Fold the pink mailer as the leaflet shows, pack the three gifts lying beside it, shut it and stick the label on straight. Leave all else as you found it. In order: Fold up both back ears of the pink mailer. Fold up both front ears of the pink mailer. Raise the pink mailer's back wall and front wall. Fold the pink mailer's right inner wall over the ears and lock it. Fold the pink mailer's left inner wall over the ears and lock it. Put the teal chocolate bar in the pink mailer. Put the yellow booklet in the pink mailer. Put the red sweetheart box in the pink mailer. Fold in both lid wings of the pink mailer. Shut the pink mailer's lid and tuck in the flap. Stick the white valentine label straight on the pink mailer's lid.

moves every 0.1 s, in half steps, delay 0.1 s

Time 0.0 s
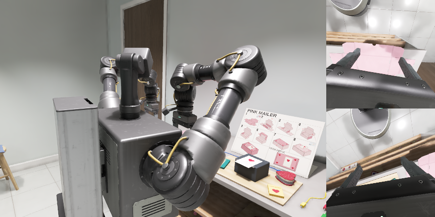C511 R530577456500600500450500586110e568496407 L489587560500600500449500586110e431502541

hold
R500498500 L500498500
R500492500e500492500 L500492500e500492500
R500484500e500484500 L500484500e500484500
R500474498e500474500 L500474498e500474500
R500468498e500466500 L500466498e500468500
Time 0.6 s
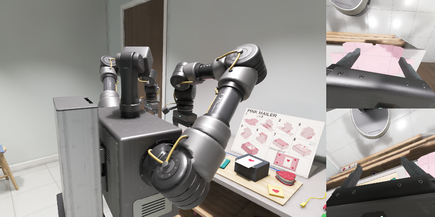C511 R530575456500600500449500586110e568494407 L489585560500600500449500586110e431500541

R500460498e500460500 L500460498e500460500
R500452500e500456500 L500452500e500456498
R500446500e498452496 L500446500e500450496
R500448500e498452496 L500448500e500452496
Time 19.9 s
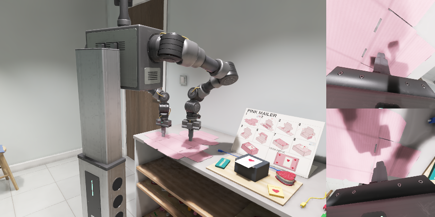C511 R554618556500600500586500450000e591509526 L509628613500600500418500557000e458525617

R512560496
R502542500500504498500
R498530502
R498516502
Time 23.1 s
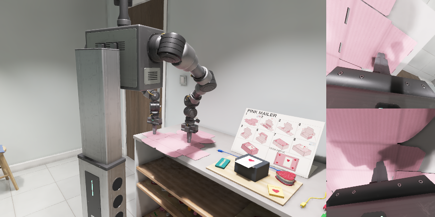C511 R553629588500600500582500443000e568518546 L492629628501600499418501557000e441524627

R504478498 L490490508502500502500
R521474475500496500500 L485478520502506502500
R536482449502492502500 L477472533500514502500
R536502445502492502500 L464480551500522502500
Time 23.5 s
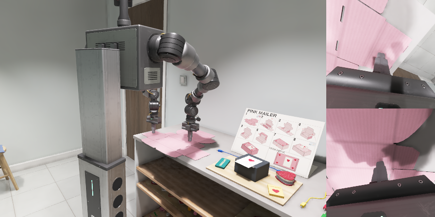C511 R556625586500600500583500445000e572516544 L489627631500600500419500559000e440523629

R525520461 L458494557500528500500
R511528482 L468514549502522500500
R502524496500498500500 L483530529500512500500
R498516500 L494532508
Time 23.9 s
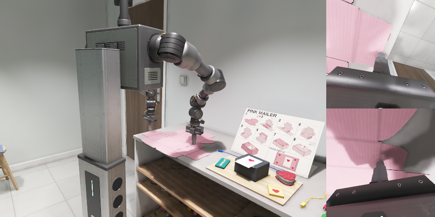C511 R560629579500600501585501447000e579517537 L482628641499600500430499571000e435520632

L500520500
L504512498
hold
R500510500498500500500 L504510498500500500500
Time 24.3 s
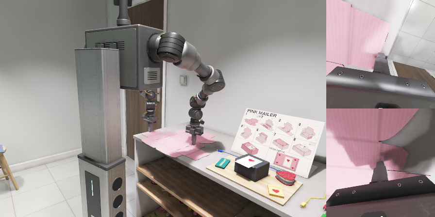C511 R560629579500600501585501448000e578517537 L482629641499600501430499571000e436522631

hold
hold
R500498500 L504500498e502494502
R502486496 L506490498e502486506
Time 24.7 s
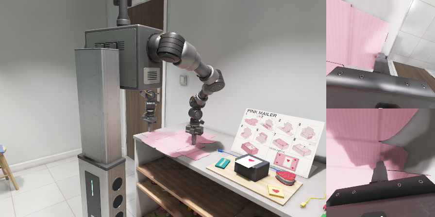C511 R560629579500600501585500448000e578517538 L482629641499600501430498571000e436522631

R519474481500506500500 L524478497500504500500
R539470461500514500500 L544468497500508500500
R556482438500522500500 L572476494500514500500
R566496430500526502500 L592490493500518500500
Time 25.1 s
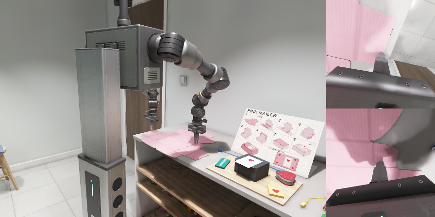C511 R565625574500600500582500443000e583514534 L487625641499600501433499574000e440519631

R556516444500520502500 L602502495500520500500
R535528467500514500500 L596508497500520500500
R512530486 L566520496500514500500
R500524496 L534530499e583540391
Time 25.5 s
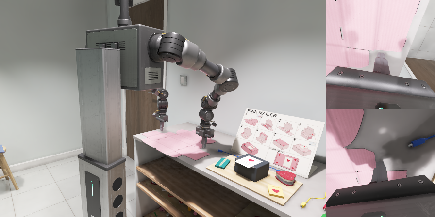C511 R575628564500600500574501432000e591514523 L507626640499600500444499583000e461520618

L514528502502502500500e547538418
R498504500 L508516504
L502510502
L500508502
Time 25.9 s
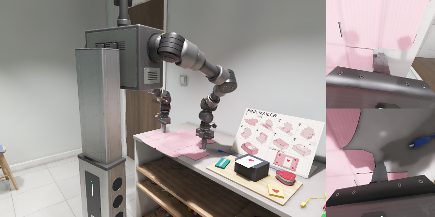C511 R575630564500600501574500432000e590516523 L510630640499600501445499584000e472526603

hold
hold
hold
R498502502500500500500e500494504 L502508498500500498500e492494514
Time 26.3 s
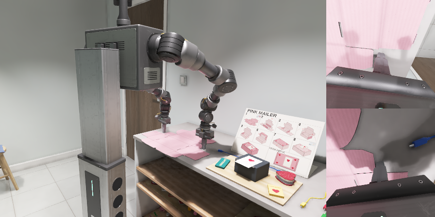C511 R575630564500600501574500432000e590516523 L510630640499600501445499584000e472526602

R496498504500500498500 L508504494502500496500e489488524
R494498506 L514504488e491488520
R494498508 L516504485500500496500e498496506
R498500506 L514502486e500502498
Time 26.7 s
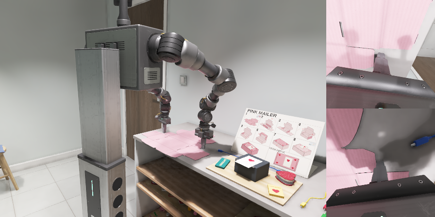C511 R574630565501600501574499432000e589515524 L511630639500600502445499584000e471524606

Le500502498
Le500502500
Le500500500
Le500502500
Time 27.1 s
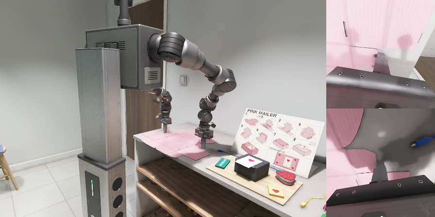C511 R574630565501600501573499432000e589515525 L512630638501600502445499584000e471524606

Le500502500
Le500502500
Le500500500
Le500500500
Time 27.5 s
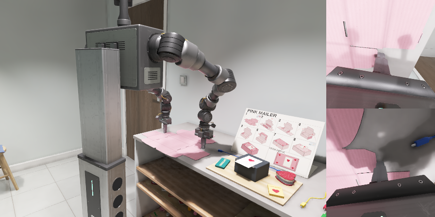C511 R574630565501600500573499432000e589515525 L512630638501600502445499584000e471524605

Le500502500
Le500500502
Le500500502
Le500502500
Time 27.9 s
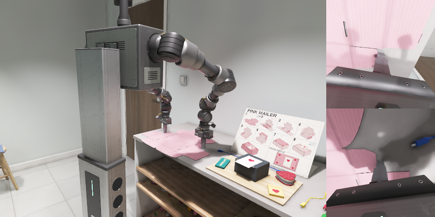C511 R574630565501600500573499432000e589515525 L512630638501600502445499584000e471524606

Le500502500
Le500502500
Le500500500
Le500500500
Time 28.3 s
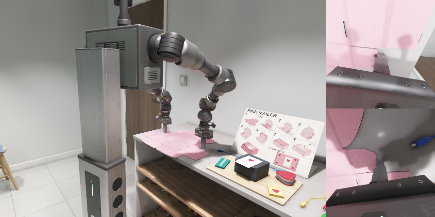C511 R574630565501600500573499432000e589515525 L512630638501600502445499584000e471524605

Le500502500
Le500500502
Le500500502
Le500502500
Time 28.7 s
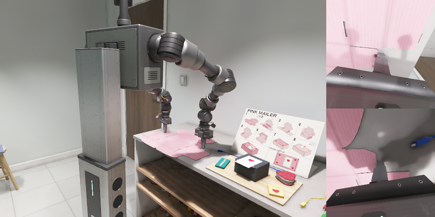C511 R574630565501600500573499432000e589515525 L512630638501600502445499584000e471524606

Le500502500
Le500502500
Le500500500
Le500500500
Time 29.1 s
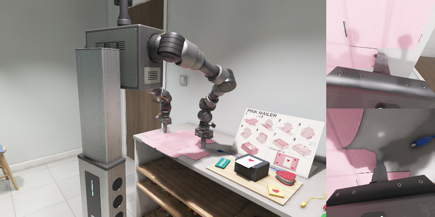C511 R574630565501600500573499432000e589515525 L512630638501600502445499584000e471524605

Le500500502
Le500500502
R498500504 L498502498
R498500510502498500500 L496502502500498500500
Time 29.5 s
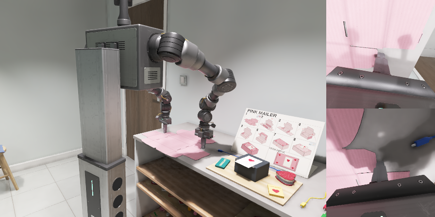C511 R574630565501600500573499432000e589515525 L512630638501600502445499584000e471524606

R499500520502494500500 L488504506498494500500
R499500534502490500500 L480504513498492500500
R497500546500490502500 L473502517500490500500
R496500552500488502500 L469502519500488500500
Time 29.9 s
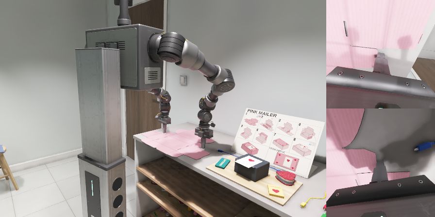C511 R575630568502600501576499435000e587515527 L510630639501600501442500581000e470524607

R496498554502488500500 L469502521500488500500
R498498552502488500500 L471502519500488500500
R498500550502488500500 L473502517500488500500
R498500550500488500500 L473502517500488500500
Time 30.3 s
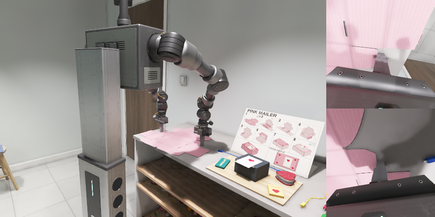C511 R574630579501600501582500442000e580516536 L503630643501600502434499575000e461523616

R496498550500488500500 L473502517500490500500
R494498552500488500500 L471502517500490500500
R494500550502486502500 L473502517500488500500
R494500548502488502500 L474502515500488500500
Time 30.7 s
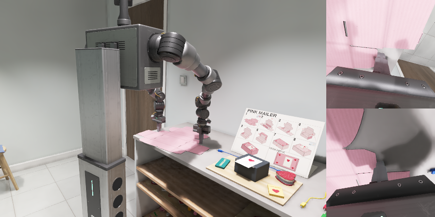C511 R574630587501600501586499448000e574517541 L499630646501600502429499570000e457522619

R495500540502490500500 L478502511498492500500
R495500530500492500500 L484502509500494500500
R495500518 L492502504
L496502502
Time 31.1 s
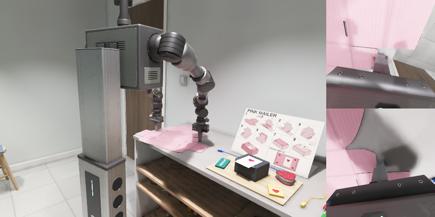C511 R574630594501600501589499454000e566519547 L495630649501600502425499566000e453522622

hold
hold
L502502498
R494502502
R494502504 L504500498
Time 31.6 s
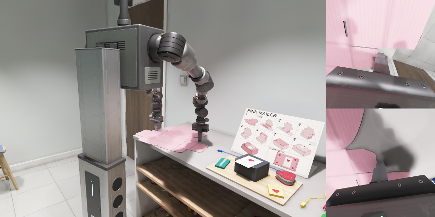C511 R574630595501600501589499454000e564519548 L494630649500600502425499566000e453522622

R494500504504498500500 L504500498500500498500
R494496502512498494500 L504498498510500492500e465490529
R494492502524500487500 L506494498521502483500
R494488504534500485500 L506488498525502475500
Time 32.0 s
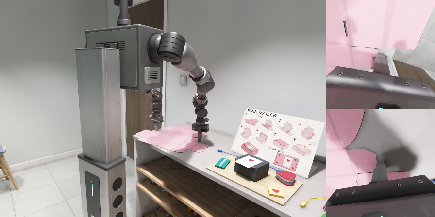C511 R573630595503600503589499454000e567518546 L494630649502600504424499565000e450521624

R494482506538502491500 L508482496523498469500
R490480504538506503500 L508478492513492464500
R490478502534512513500 L508478492501490462500
R486476504529514523500 L508484494493488470500
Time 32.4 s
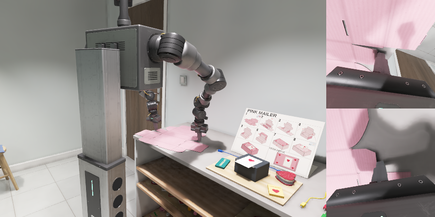C511 R573626595510595529587506452000e584515532 L494627649522595520422505563000e429520634

R484474509523514531500 L508490496491490480500
R478474515519510535500e529498457 L506496496492492488500
R471474519517506535500e519500469 L506496496494494492500
R459474527505498528500 L508498496496496494500
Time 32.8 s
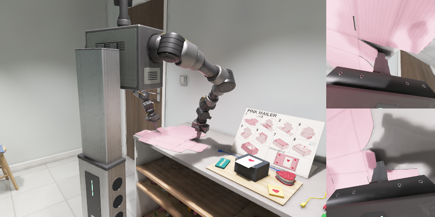C511 R570621597494590543579531447000e590515523 L495625648533593517420518557000e423521635

R451480532491492520500 L504500498496496494500
R445486540483490517500 L502500500494498494500
R441498540479488517500 L502498500494500494500
R445512538478488515500 L502496498496500492500
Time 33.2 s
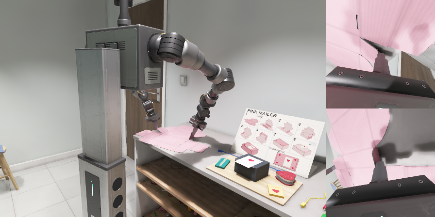C511 R561617603480590539576539448000e587514529 L496625647536592515419522555000e422522634

R449524534480490513500 L502496498494500490500
R459534527484494509500 L502498496492500488500e484500503
R465538521490496506500 L504496498492500486500
R476536515 L506492496492500486500
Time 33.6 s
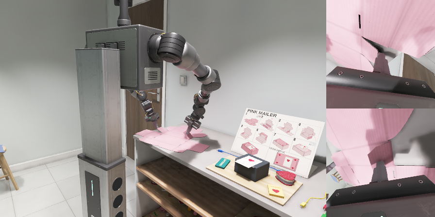C511 R551622609469592524576539448000e572517543 L497624647541590511421530554000e419522635

R488532508498498500500 L512486492492500488500
R496520504 L520478485492502494500
L525476481492504500500
L535478475488506506500
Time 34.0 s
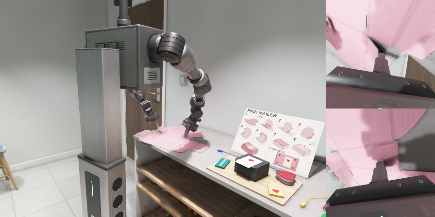C511 R548627612468592522576539448000e562522548 L499621645548588505424539552000e417521635

L541482475486506510500
L551490468480508513500
L555500464478510515500
L557512462478512515500
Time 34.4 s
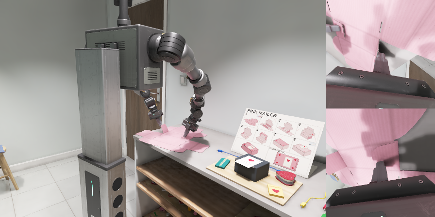C511 R548627612468592522576539448000e562522548 L507618639542591493424539551000e430519634

L553524466480510515500
L543534473486508510500
L533540479492504506500
L522540487496502504500
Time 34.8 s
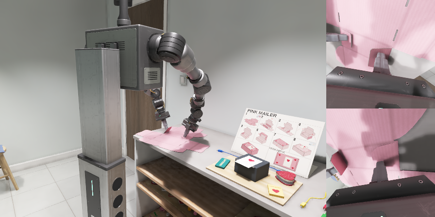C511 R548627612468592522576539448000e562522548 L516621633534592480424539552000e446521627

L514534492
L506520498
hold
hold
